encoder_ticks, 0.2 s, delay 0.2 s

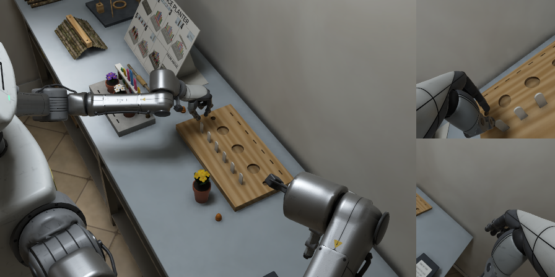R joints -1 101 23 105 -86 73 -160, 496 -459 515, 0 0 -100, 100 0 0, 104, tips 9 -10 133, 25 112 135, 7 113 135, -11 113 131. L joints 32 35 -37 86 22 -53 36, 747 259 109, 13 -1 -99, -98 13 -13, 4, tips 16 -36 134, 17 -65 135, 7 -47 80, -11 -44 71. Torso joints 893. Base. Camera -15 -723 1327, 43 53 -73, 79 -61 2
2038,3192,2311,3247,1074,2880,227,104,9,-10,133,25,112,135,7,113,135,-11,113,131,2407,2443,1626,3024,2293,1442,2459,4,16,-36,134,17,-65,135,7,-47,80,-11,-44,71,893,0,0,2048

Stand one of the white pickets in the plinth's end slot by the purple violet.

2038,3192,2311,3246,1074,2880,226,104,9,-10,133,25,112,135,7,113,135,-11,113,131,2404,2441,1624,3014,2294,1455,2452,5,16,-35,135,17,-66,135,7,-47,81,-11,-43,72,893,0,0,2048
